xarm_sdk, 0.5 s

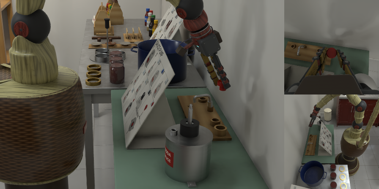R 671 -85 1028, 44 16 -88, 32 -95 -1, 36. Camera 462 -1364 1510, -4 92 -39, 100 4 1
arm.set_servo_cartesian([671.4, -84.5, 1028.2, -179.6, -27.9, 18.7])
arm.set_gripper_position(233)

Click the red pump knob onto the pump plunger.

arm.set_servo_cartesian([618.7, -180.8, 1058.9, -179.5, -27.2, -3.0])
arm.set_gripper_position(185)
